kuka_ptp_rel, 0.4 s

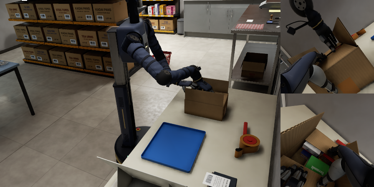R joints 57 36 -84 96 28 -74 85, 560 -158 895, -6 1 -100, 96 -27 -6, 96, tips 15 -12 123, 21 105 124, 5 102 126, -13 107 122, -28 102 103. L joints 18 15 -73 93 -50 -51 83, 473 -72 862, 55 -19 -81, -77 26 -59, 96, tips 15 12 123, 21 -107 124, 4 -110 125, -13 -107 122, -28 -104 102. Torso joints 810. Base. Camera 502 -1657 1786, -24 84 -49, 97 22 -9

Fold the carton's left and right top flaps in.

R: PTP_REL {A1 -0.97, A2 0.37, A3 -0.52, A4 1.03, A5 -3.76, A6 0.41, A7 2.10}
R: SET_middle({middle_x -0.9, middle_y 4.2, middle_z -0.4})
L: PTP_REL {A1 -0.03, A2 0.03, A3 -0.03, A4 -0.03, A5 -0.11, A6 0.01, A7 0.12}
L: SET_middle({middle_x -0.1, middle_y 2.1, middle_z 0.1})
